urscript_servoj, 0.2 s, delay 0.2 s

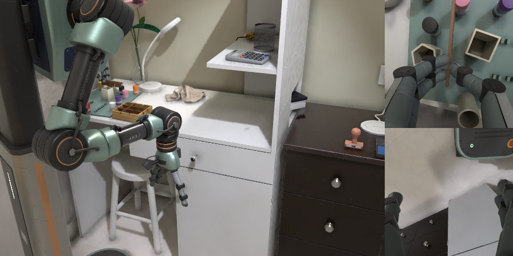R joints -40 9 128 7 -88 -85, 204 -259 763, 0 0 -100, 0 100 0, 126, tips 0 -75 146, 12 74 147, -12 74 147. L joints 8 56 63 72 -73 8, 468 606 846, 27 -17 -95, -81 -57 -13, 0, tips 0 7 145, 12 -7 147, -12 -7 146. Torso joints 749. Base. Camera -393 -1102 1462, 57 70 -43, 77 -64 -2
servoj([-0.6957, 0.1521, 2.2409, 0.1166, -1.5399, -1.4764]) # right
rq_move(0) # right
set_thumb([0.000, -0.075, 0.146]) # right
set_index([0.012, 0.074, 0.147]) # right
set_middle([-0.012, 0.074, 0.147]) # right
servoj([0.1481, 0.9740, 1.0925, 1.2488, -1.2661, 0.1367]) # left
rq_move(255) # left
set_thumb([0.000, 0.007, 0.145]) # left
set_index([0.012, -0.007, 0.147]) # left
set_middle([-0.012, -0.007, 0.146]) # left
set_torso([0.749])
set_base([0.000, 0.000, 0.0000])

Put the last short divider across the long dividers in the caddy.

servoj([0.0845, 0.9124, 1.3928, 1.1332, -1.2770, 0.4193]) # left
set_thumb([0.000, -0.019, 0.128]) # left
set_index([0.012, 0.014, 0.135]) # left
set_middle([-0.012, 0.014, 0.135]) # left
